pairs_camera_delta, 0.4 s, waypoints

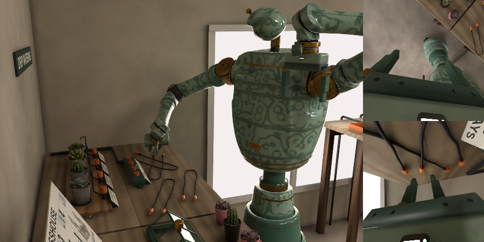R -134 135 1719, -18 51 84, -97 6 -24, 32. L 355 -76 1013, 1 97 25, -64 -19 74, 110. Base. Camera 613, -1 -97 -25

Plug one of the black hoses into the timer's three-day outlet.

R: position x=+0 y=+1 z=+2 rotation rx=-0.1 ry=+0.0 rz=+0.1 | L: position x=+0 y=-1 z=+0 rotation rx=-0.3 ry=+0.3 rz=+0.1 | base forward=+0 left=+0 turn_left=+0.0
